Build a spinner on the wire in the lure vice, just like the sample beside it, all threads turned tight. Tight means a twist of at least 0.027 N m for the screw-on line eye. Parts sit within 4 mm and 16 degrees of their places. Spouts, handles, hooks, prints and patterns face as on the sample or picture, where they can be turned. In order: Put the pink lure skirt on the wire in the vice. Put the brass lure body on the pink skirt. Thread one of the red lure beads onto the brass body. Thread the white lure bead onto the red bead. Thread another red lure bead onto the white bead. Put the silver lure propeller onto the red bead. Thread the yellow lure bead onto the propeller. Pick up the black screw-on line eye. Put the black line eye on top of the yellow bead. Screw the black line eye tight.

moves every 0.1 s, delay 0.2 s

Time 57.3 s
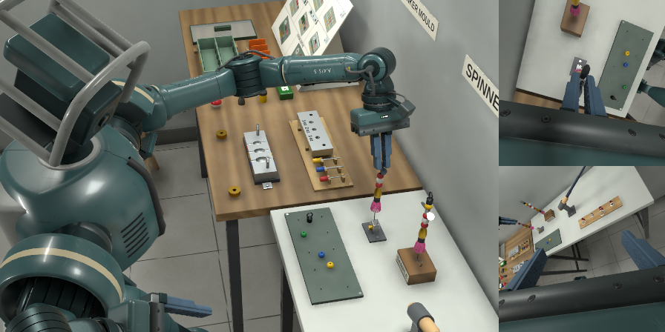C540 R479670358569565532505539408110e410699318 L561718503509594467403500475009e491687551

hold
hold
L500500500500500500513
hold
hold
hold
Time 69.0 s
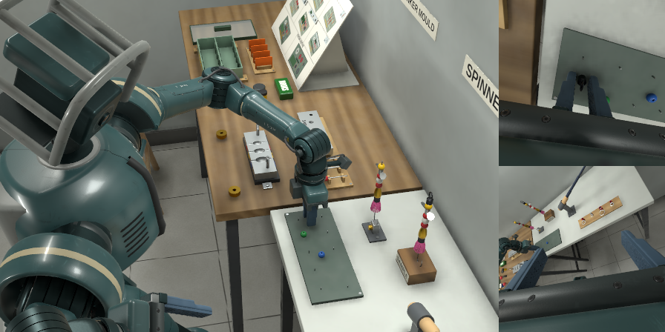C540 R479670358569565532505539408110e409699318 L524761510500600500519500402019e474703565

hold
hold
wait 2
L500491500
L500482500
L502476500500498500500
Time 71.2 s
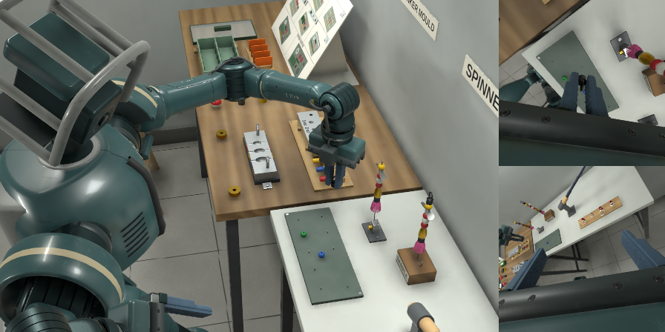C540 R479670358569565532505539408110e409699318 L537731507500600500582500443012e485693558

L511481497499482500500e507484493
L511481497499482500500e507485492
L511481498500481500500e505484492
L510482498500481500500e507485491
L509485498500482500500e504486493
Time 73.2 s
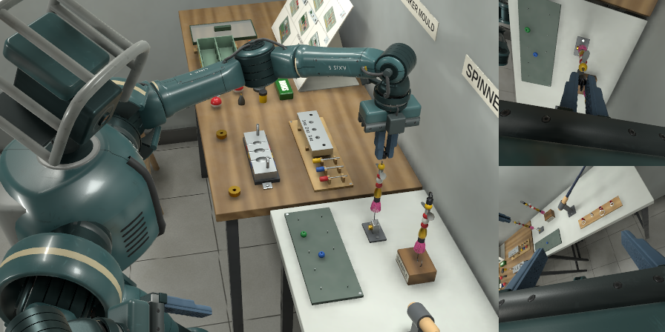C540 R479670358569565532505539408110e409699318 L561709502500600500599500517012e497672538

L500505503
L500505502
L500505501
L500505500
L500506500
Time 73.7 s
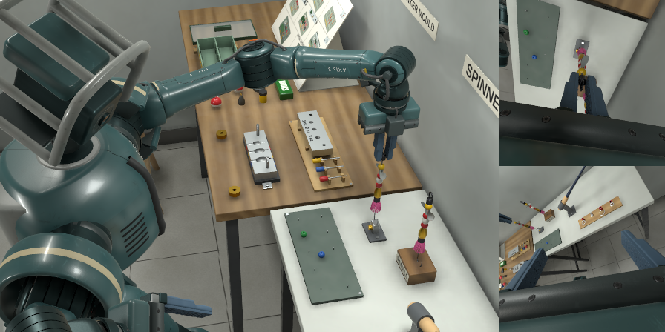C540 R479670358569565532505539408110e409699318 L561711504500600500599500517012e497673539

L500506500
L500506500
L500506500
L500506500
L500500500
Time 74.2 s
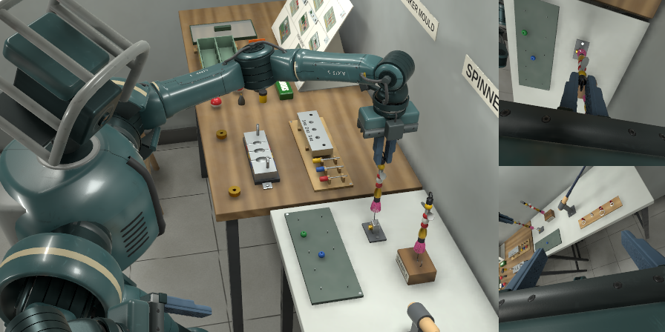C540 R479670358569565532505539408110e409699318 L561713504500600500599500517012e497675539

hold
hold
hold
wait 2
L500500500500508500500
L500500500500518500500
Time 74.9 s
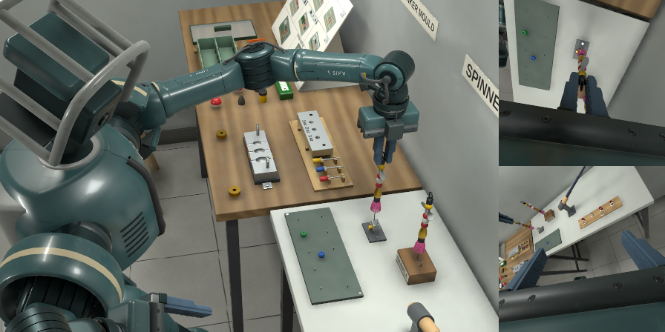C540 R479670358569565532505539408110e409699318 L561713504500600500599500517012e497675539

L500500500500533500500
L500500500500545500500
L500500500501552500500
L500500500501554500500
L500500500500554500500
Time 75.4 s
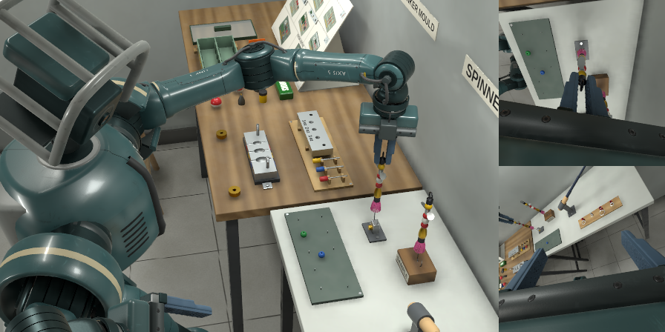C540 R479670358569565532505539408110e409699318 L561713504500600500596500473012e497675539

L501500500500554500500
L501500500500554499500
L501500500500554499500
L501500500501554500500
L501500500501553500500
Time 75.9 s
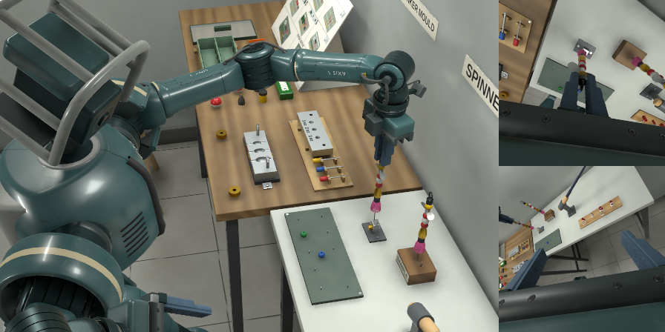C540 R479670358569565532505539408110e409699318 L561713504500600500531500405012e497675539

L501500499500553499500
L501500499500554499500
L501500499500554500500
L501500499500554500500
L501500499500554499500
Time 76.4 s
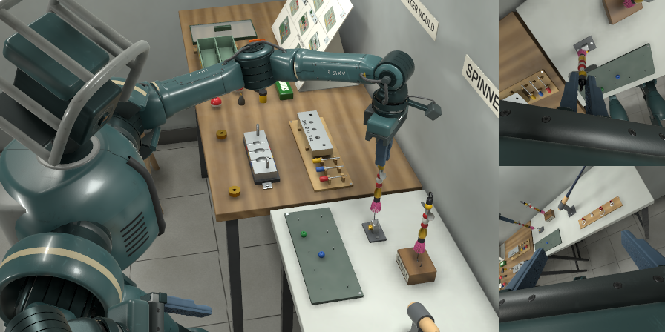C540 R479670358569565532505539408110e409699318 L561713504500600500439500421012e497675539

L501500499500555499500
L500500499500554500500
L500500499501554500500
L500500499501554500500
L500500499500554500500
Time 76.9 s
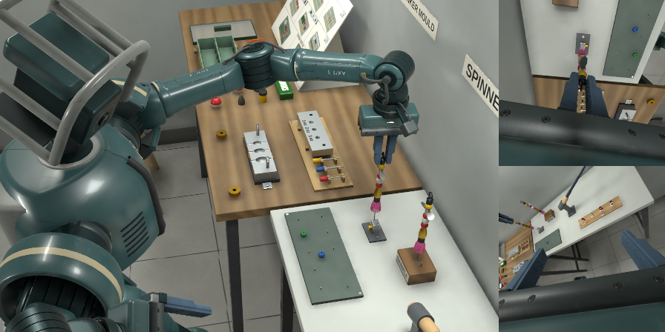C540 R479670358569565532505539408110e409699318 L561713504500600500400500508012e497674539

L500500499500554500500
L500500499500554500500
L500500499500554500500
L500500499500554500500
L500500499500554500500
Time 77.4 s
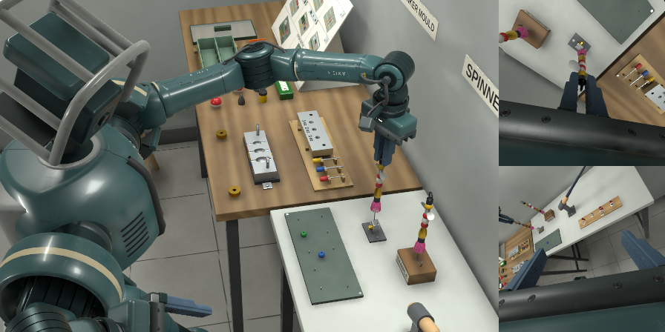C540 R479670358569565532505539408110e409699318 L561713504500600500451500587012e497674539

L500500499500550500500
L500500499500532500500
L500500500500513500500
hold
hold
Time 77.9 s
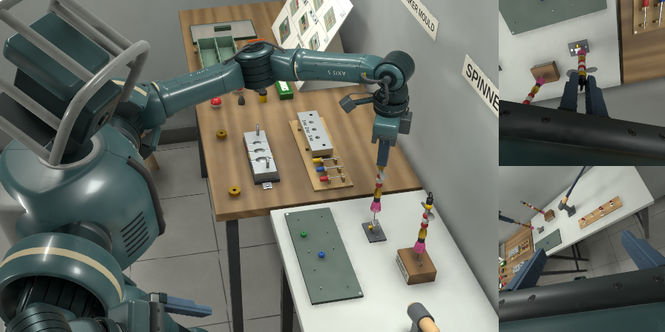C540 R479670358569565532505539408110e409699318 L561713504500600500534500594012e497674539

L500500500500499500510
L500500500500500500509
hold
hold
L500500500500496500500
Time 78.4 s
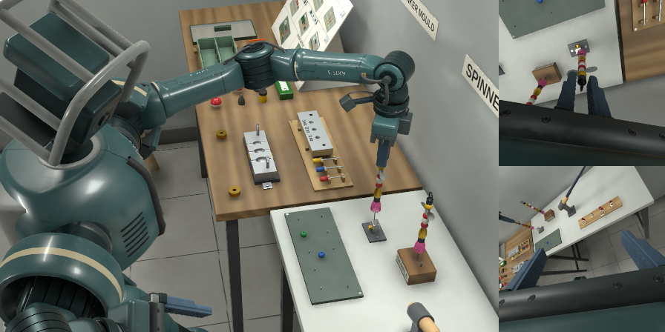C540 R479670358569565532505539408110e409699318 L561713504500600500536500593021e497674539

L500500500500477500500
L500500500500458500500
L500500500500448500500
L500500500500446500500
L500500500500445500500
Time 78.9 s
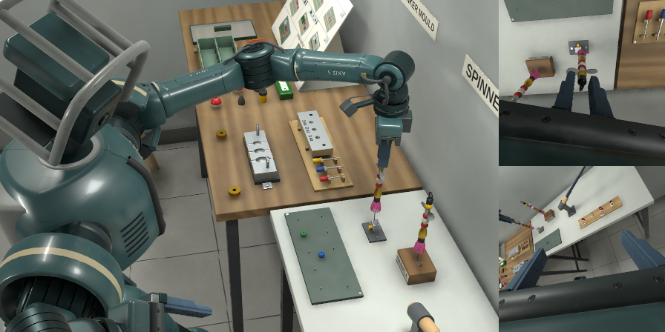C540 R479670358569565532505539408110e409699318 L561713504500600500506500600021e497674539

L500500500499445500500
L500500500499446500500
L500500500500446500500
L500500500500445500500
L500500500500445500500
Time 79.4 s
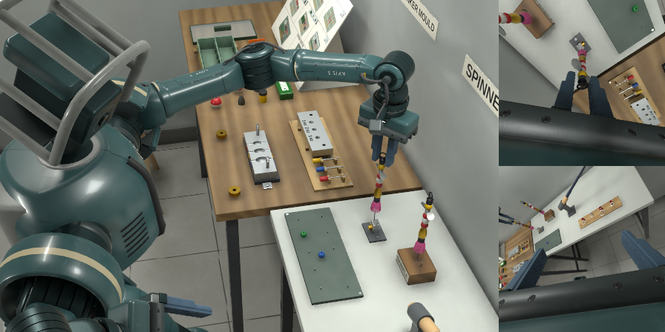C540 R479670358569565532505539408110e409699318 L561713504500600500420500560021e497675539

L500500501500445500500
L500500500500446500500
L500500500499446500500
L500500500499445499500e498497503
L500500500500445500500
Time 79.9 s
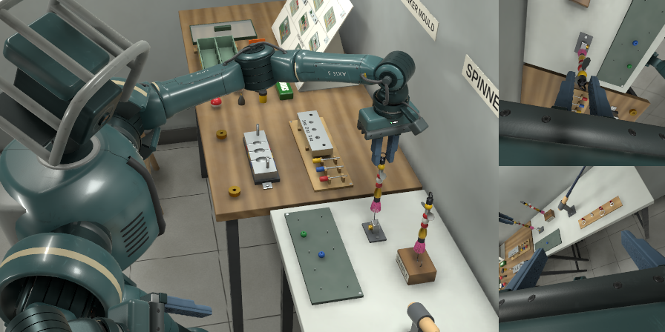C540 R479670358569565532505539408110e409699318 L561713504500600500406500465021e497675539

L500500500500446500500
L500500500500446500500
L500500500500446500500
L500500500500445500500
L500500500499449500500
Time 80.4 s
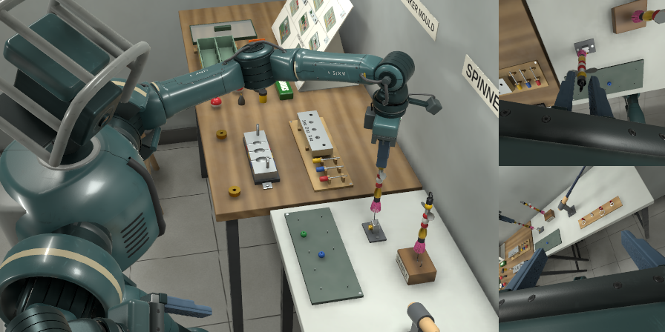C540 R479670358569565532505539408110e410699318 L561714504500600500478500402021e497674540

L500500500499468500500
L500500500500487500500
hold
L500500500500500500479
L500500500500501500500
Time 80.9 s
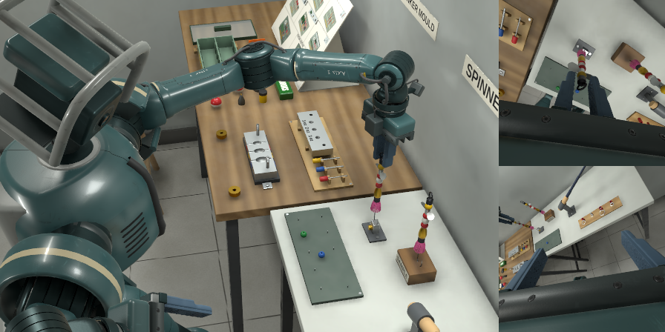C540 R479670358569565532505539408110e410699318 L561713504500600500545500411021e497675540

hold
hold
L500500500500504500500
L500500500500522500500
L500500500500542500500
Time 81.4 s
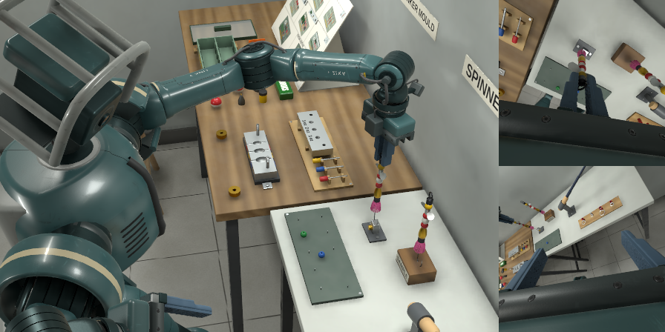C540 R479670358569565532505539408110e410699318 L561713504500600500545500411012e497675540

L500500500500552500500
L500500500501554500500
L500500500501554500500
L500500500500554500500
L500500500500554500500
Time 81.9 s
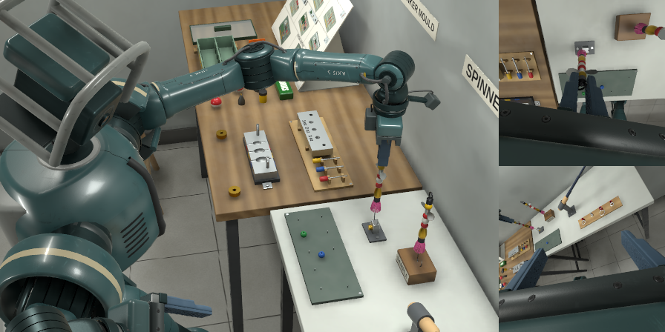C540 R479670358569565532505539408110e410699318 L561713504500600500476500403012e497675539

L500500500501555500500
L500500500501555499500
L500500500500554500500
L500500500500554500500
L500500500500554500500
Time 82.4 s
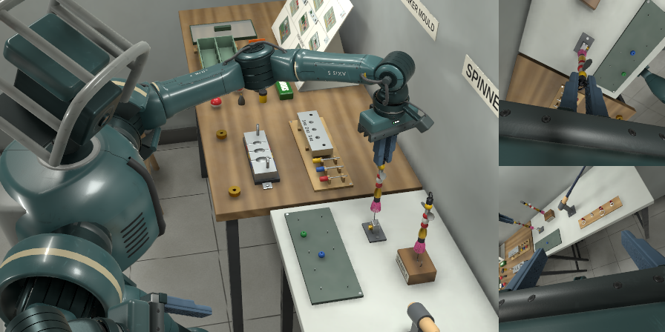C540 R479670358569565532505539408110e410699318 L561714504500600500406500467012e497675539

L500500500500555500500
L500500500501555500500
L500500500501555499500
L500500500500554500500
L500500500500554500500
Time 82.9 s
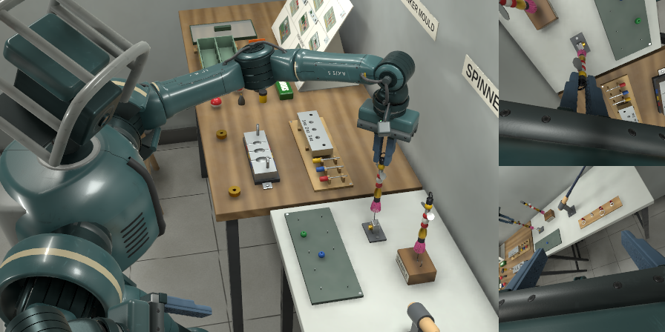C540 R479670358569565532505539408110e410699318 L561714504500600500420500561012e497675539

L500500500500555500500
L500500500500555500500
L501500500500551500500
L501500500500532500500
L500500500500512499500
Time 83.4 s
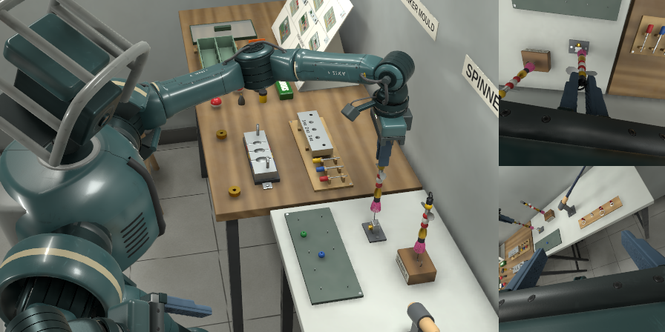C540 R479670358569565532505539408110e410699318 L561714504500600500507500600012e497675540

hold
L500500500500500500500
hold
hold
L501500500500500500510
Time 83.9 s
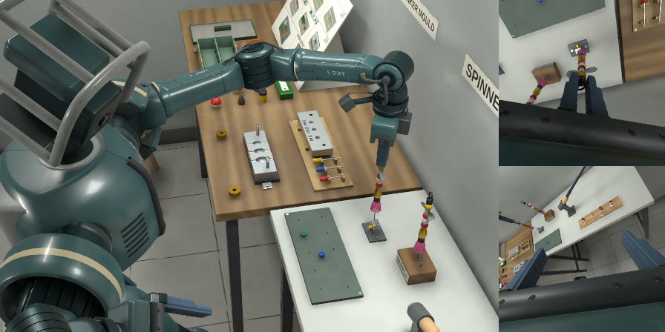C540 R479670358569565532505539408110e410699318 L561714504500600500535500594012e497675540

L500500500500500500509
hold
hold
L500500500500496500500
L500500500500477500500
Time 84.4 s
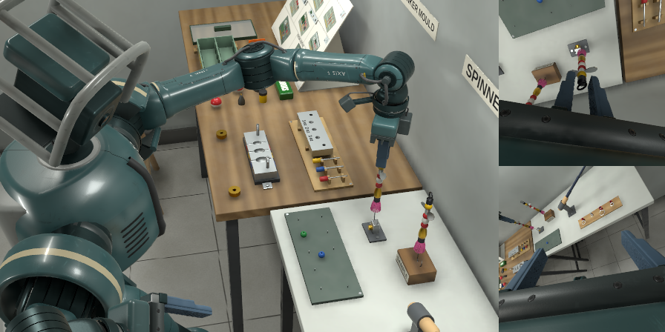C540 R479670358569565532505539408110e410699318 L561714504500600500536500593021e497675540

L500500500500456500500
L500500500500446500500
L500500500499444500500
L500501500499444500500
L500501500500443500500
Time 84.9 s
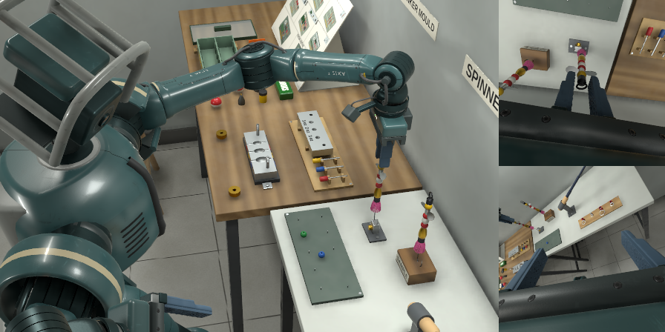C540 R479670358569565532505539408110e410699318 L561714504500600500484500599021e497675540

L500500500500443500500
L500499500500444500500
L500500500499444500500
L500500500499443500500
L500500500500443500500
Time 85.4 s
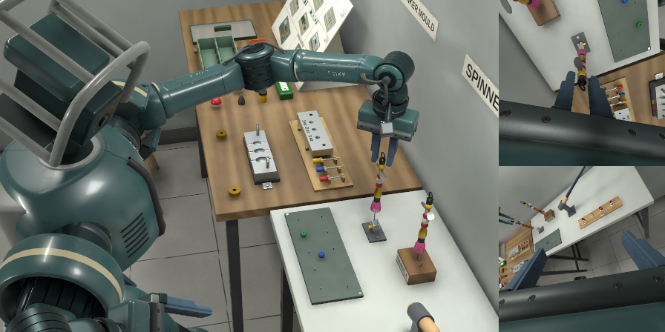C540 R479670358569565532505539408110e410699318 L561714504500600500407500537021e497675539

L500500500500444500500e500496500
L500500500500444500500
L500500500499444500500
L500500500499443500500
L500500500500443500500
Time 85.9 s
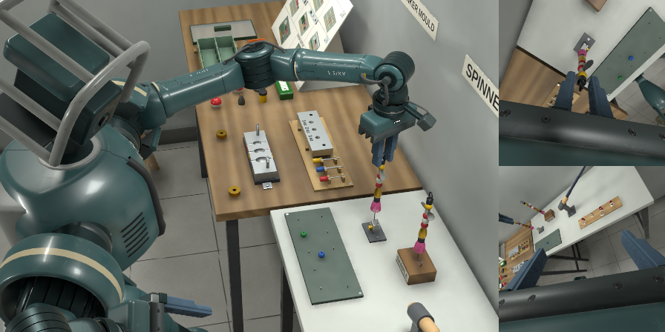C540 R479670358569565532505539408110e409699318 L561714504500600500420500440021e497674540

L500500500500443500500
L500500500500444500500
L500500500500444500500
L500500500500443500500
L500500500500443500500
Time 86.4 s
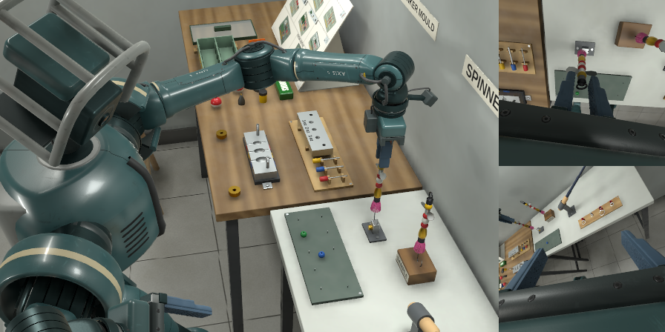C540 R479670358569565532505539408110e409699318 L561714504500600500511500401021e497675540

L500500500499444500500
L500500500499444500500
L500500500500443500500
L500500500500443500500
L500500500500447500500
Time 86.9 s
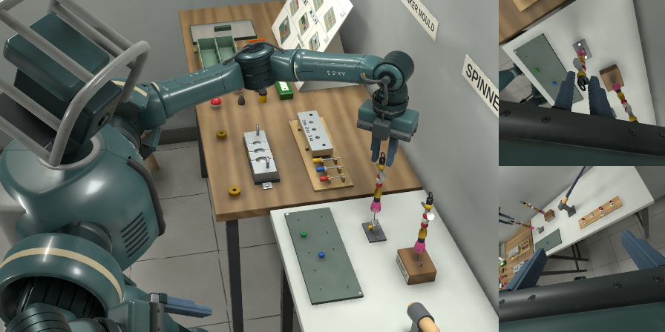C540 R479670358569565532505539408110e409699318 L561714504500600500591499458021e497675540

L500500500500467500500
L500500500500488500500
hold
hold
L500500500500500500479
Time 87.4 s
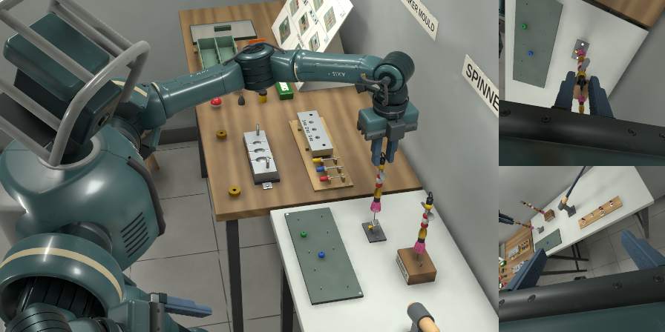C540 R479670358569565532505539408110e409699318 L561714504500600501596499527021e497675540

hold
hold
hold
L500500500500504500500
L500500500500523500500
L500500500500544500500
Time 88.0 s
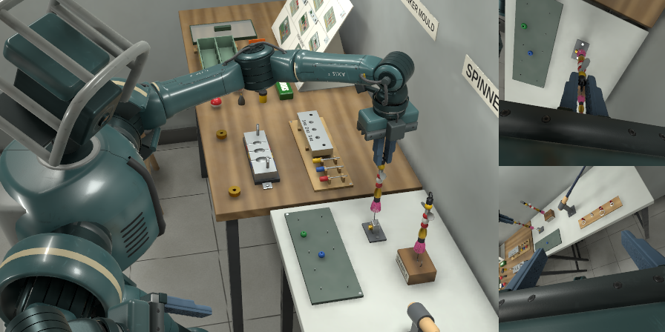C540 R479670358569565532505539408110e409699318 L561714504500600501596499528012e497675540

L500500500500554500500
L500500500500556500500
L500500500500556500500
L500500500501557500500
L500500500501557500500
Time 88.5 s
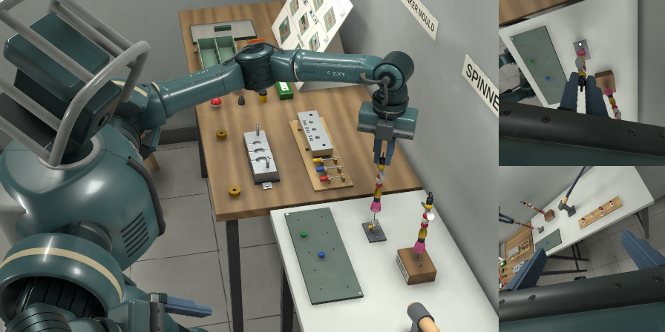C540 R479670358569565532505539408110e409699318 L561714504500600500590500456012e497675540

L500500500501556500500
L500500500500556500500
L500500500500557500500
L500500500500557500500
L500500500501556500500
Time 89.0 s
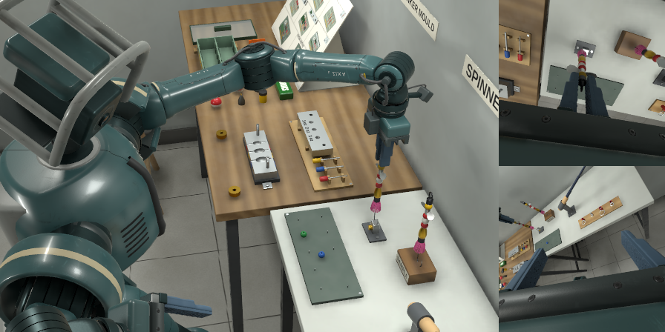C540 R479670358569565532505539408110e409699318 L561714504500600500509500400012e497675540

L500500500501556500500
L500500500500557500500
L500500500500557500500
L500500500500556500500
L500500500501556500500
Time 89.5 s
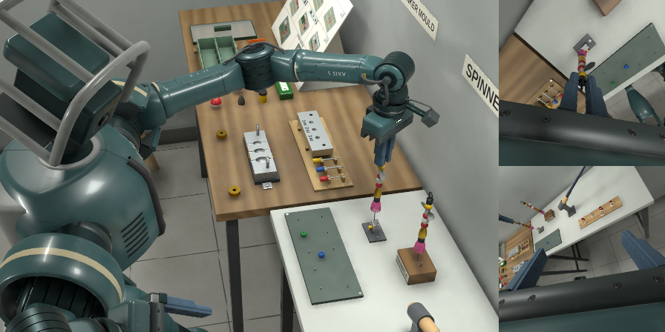C540 R479670358569565532505539408110e409699318 L561714504500600500419500441012e497675539

L500500500501557499500
L500500500500557499500
L500500500500557500500
L500500500500557500500
L500500500500556500500
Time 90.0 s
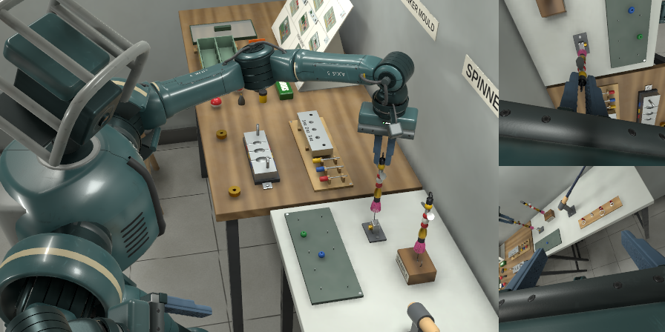C540 R479670358569565532505539408110e409699318 L561714504500600500408500539012e497675540

L500500500500556500500
L500500500501557500500
L500500500501557500500
L500500500500553500500
L500500500500533500500
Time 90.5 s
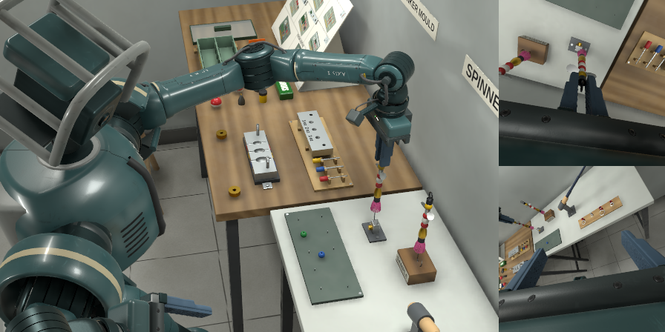C540 R479670358569565532505539408110e409699318 L561714504500600500486500599012e497675540

L500500500500513500500
hold
hold
L500500500500499500510
L500500500500499500509
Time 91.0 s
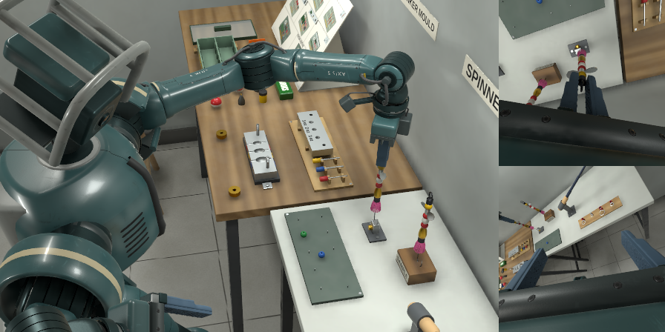C540 R479670358569565532505539408110e409699318 L561714504500600500536500593012e497675540

hold
hold
L500500500500497500500
L500500500500478500500
L500500500500456500500
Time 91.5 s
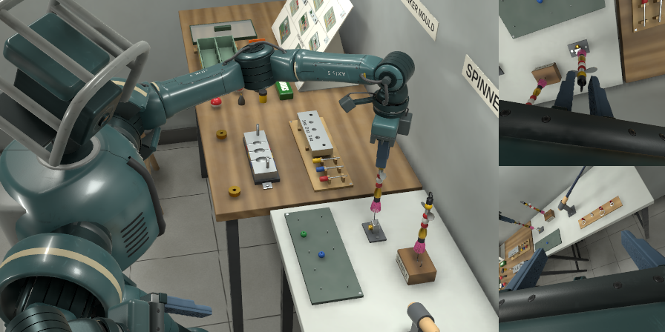C540 R479670358569565532505539408110e409699318 L561714504500600500536500593021e497675540

L500500500500446500500
L500500500500444500500
L500500500500444500500
L500500500500443500500
L500500500499443500500
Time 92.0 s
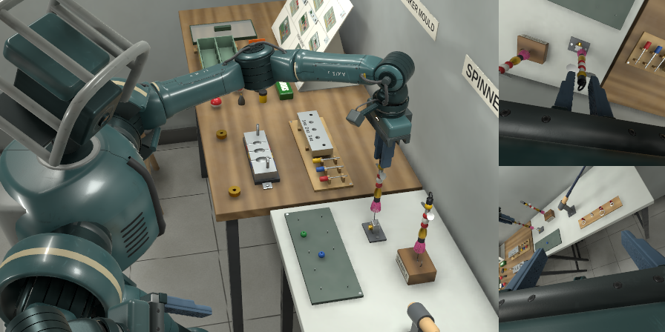C540 R479670358569565532505539408110e409699318 L561714504500600500465500594021e497675540

L500500500499444500500
L500500500500444500500
L500500500500443500500e499496501
L500500500500443500500
L500499501500444500500
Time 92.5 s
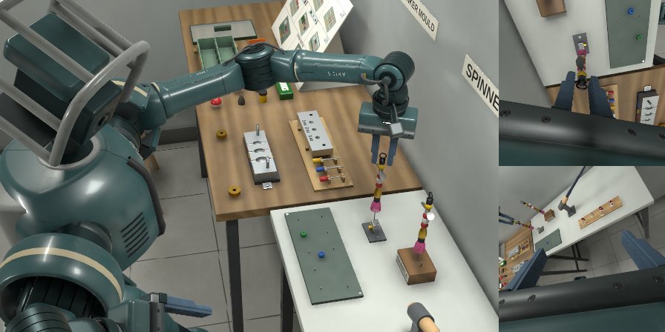C540 R479670358569565532505539408110e409699318 L561714504500600500402500518021e497675539

L500500500500444500500
L500500500500443500500
L500500500500443500500
L500500500500444499500
L500501500499444499500
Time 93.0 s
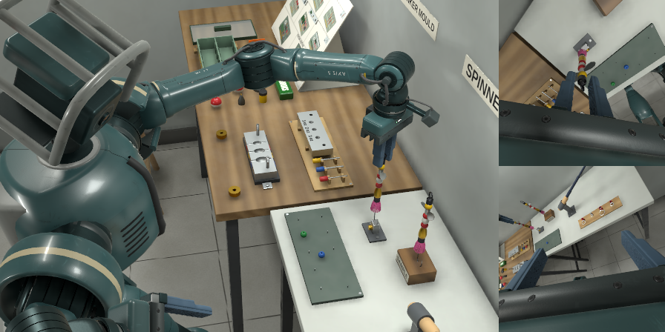C540 R479670358569565532505539408110e409699318 L561714504500600500434500425021e497674540

L500500500499444500500
L500500500499443500500
L500500500500443500500
L500500500500444500500
L500500500500444500500
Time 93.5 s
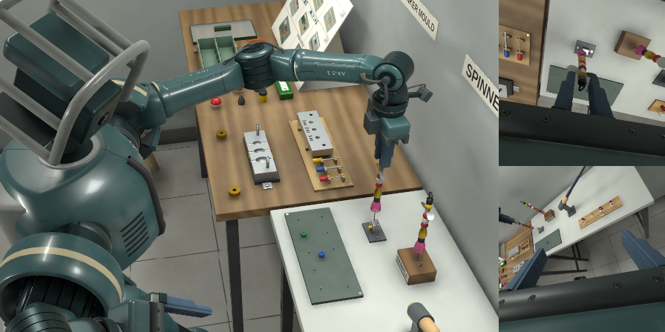C540 R479670358569565532505539408110e409699318 L561714504501600500530500405021e497675540

L500500500499443500500
L500500500499443500500
L500500500500444500500
L500500500500448501500
L500500500500466500500
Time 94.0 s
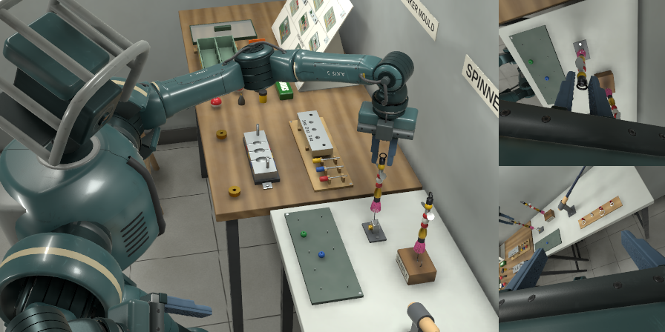C540 R479670358569565532505539408110e409699318 L561714504501600500597499477021e497675540

hold
L500500500500498500500
hold
L500500500500500500479
hold
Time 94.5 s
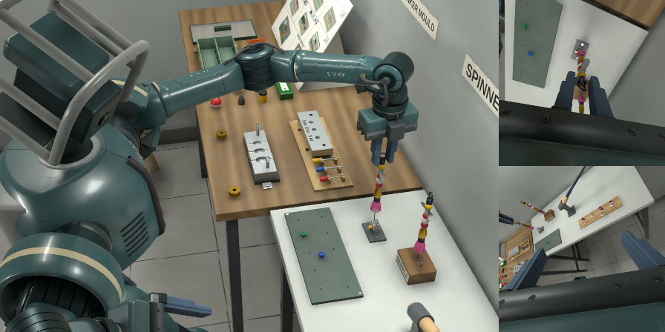C540 R479670358569565532505539408110e409699318 L561714504500600501596499527021e497675540

hold
hold
L500500500500504500500
L500500500500522500500
L500500500500541500500
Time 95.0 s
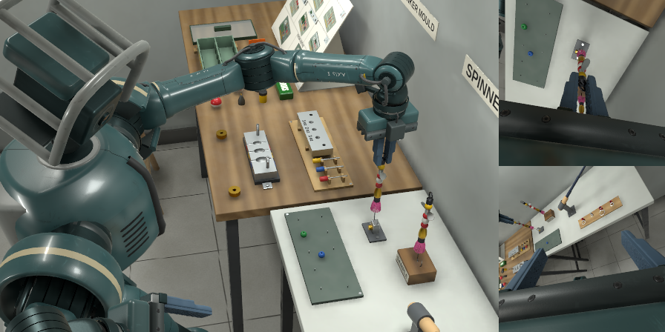C540 R479670358569565532505539408110e409699318 L561714504500600500596500527012e497675540

L500500500500550500500
L500500500500552500500
L500500500500552500500
L500500500500552500500
L500500500500552500500
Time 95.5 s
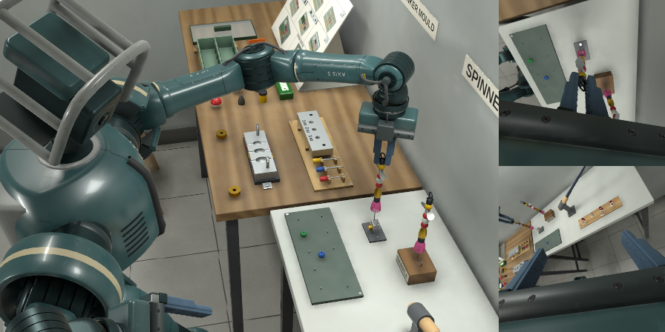C540 R479670358569565532505539408110e409699318 L561714504500600500592500460012e497675540

L500500500501553500500
L500500500501553500500
L500500500500552500500
L500500500500552500500
L500500500500553500500
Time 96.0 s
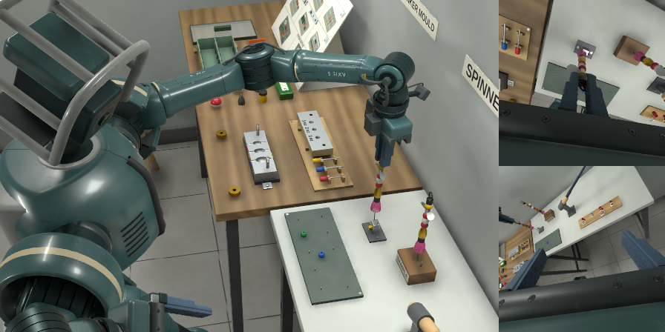C540 R479670358569565532505539408110e409699318 L561714504500600500520500402012e497675539

L500500500501553500500
L500500501500552500500
L500500501500552500500
L500500501500552499500
L500500501501553499500
